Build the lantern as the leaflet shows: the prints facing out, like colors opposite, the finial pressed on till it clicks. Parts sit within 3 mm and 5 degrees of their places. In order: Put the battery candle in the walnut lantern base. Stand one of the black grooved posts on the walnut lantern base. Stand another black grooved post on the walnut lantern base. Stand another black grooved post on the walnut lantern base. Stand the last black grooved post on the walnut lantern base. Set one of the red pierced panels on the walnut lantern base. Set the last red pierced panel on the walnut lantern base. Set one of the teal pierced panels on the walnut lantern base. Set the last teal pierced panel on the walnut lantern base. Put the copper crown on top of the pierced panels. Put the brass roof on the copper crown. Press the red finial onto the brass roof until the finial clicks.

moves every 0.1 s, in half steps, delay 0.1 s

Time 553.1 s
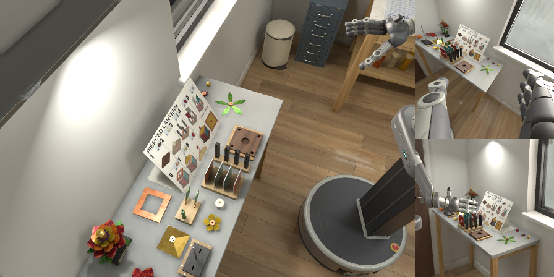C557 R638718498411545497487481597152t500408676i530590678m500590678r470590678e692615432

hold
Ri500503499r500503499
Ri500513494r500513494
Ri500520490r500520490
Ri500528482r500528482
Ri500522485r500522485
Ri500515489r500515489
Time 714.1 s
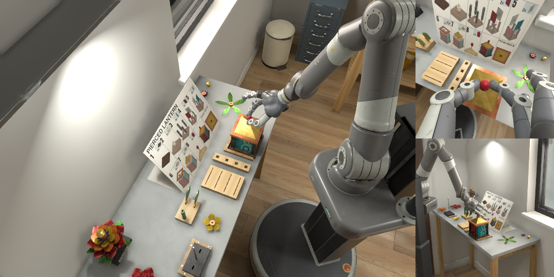C557 R534771450437577506504496600016t500479675i530596676m500518678r470595676e605627416

hold
hold
R500508500
R500510500e489504505
R500512500e484504506
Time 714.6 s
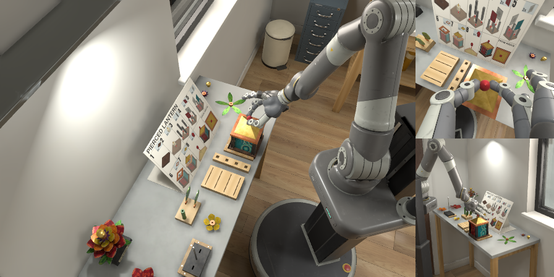C557 R534771450437577506505496600016t500479675i530596676m500519678r470595676e605627417

R500516500e486506510
R500516500e486508510
R500518500e488510511
Re491510513
hold
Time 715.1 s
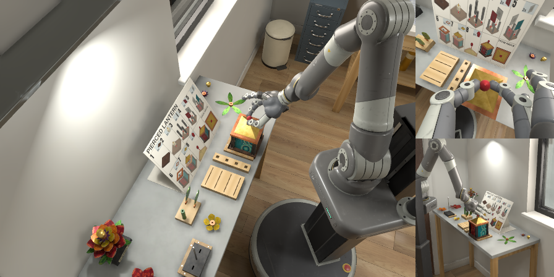C557 R534771450436577506504495600016t500479675i530596676m500519678r470595676e601627416

R500518500
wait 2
R500514500
R500512500e488504504
R500508500e484502499
R500504500e487500498
Re492502501
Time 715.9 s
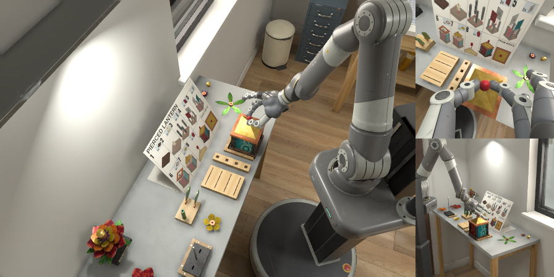C557 R534771450437577506504495600016t500479675i530596676m500519678r470595676e599626415

hold
hold
hold
R500502500t500516494m500474489
Rt500500501m500499500
R500502500t500499500m500501500
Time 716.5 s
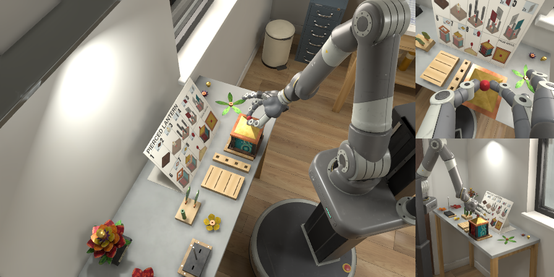C557 R534771450437577506504495600017t500478675i530596676m500519678r470595676e598626414

Rt500498500m500502500
Rt500497499m500502499
Rt500492499i500508496m500508499r500508496
Rt500491500i500516491m500509500r500517491
Rt500494500i500517490m500506500r500517490
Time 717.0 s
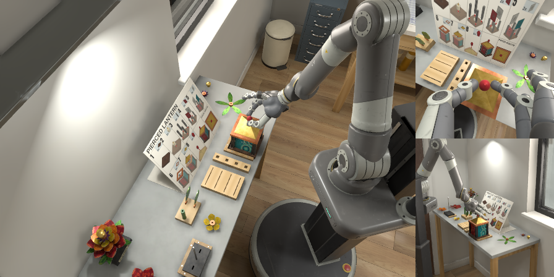C557 R534771450437578506504496600028t500473675i530599674m500525678r470599675e598626415

R500498500t500496501i500516490m500504501r500516489
R500490500t500489500i500512491m500511500r500513490
R500476500t500484500i500510492m500517500r500512491
R501456498t500485500i500508494
R501438498
